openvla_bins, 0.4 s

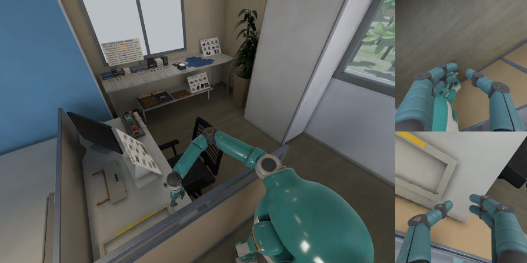R -115 407 975, 1 72 69, 44 -62 65, 31, tips 0 -25 146, 12 24 146, -12 23 146. L 196 703 248, 2 75 66, -99 -7 12, 15, tips 0 17 145, 12 -15 146, -12 -16 147. Base. Camera 1815, -3 -75 -66

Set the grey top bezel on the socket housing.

107 129 132 129 97 99 62 128 128 128 128 128 128 128 128 128 128 128 128 128 128 128 31 128 128 128 128 128 128 128 128 128 128 128 128
